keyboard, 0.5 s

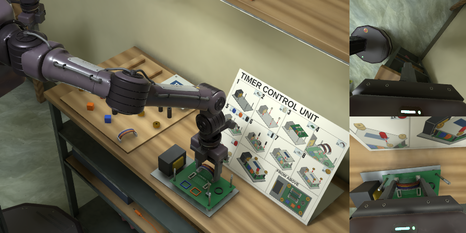R 100 1259 1165, 0 100 -1, 72 -1 -70, 65. L -526 1170 1769, 0 100 0, 35 0 94, 0. Base. Camera 1307, 0 66 75, 100 0 0

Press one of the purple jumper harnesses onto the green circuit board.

R> f2 z15
